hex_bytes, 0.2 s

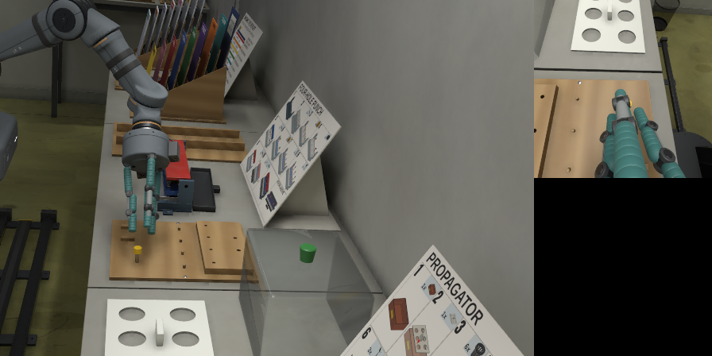R -176 668 1424, 12 71 -70, -61 -50 -61, 31. Base. Camera 742, 4 35 93, 99 -12 0

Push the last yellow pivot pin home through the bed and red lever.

7C58268288008029C1C21800800800
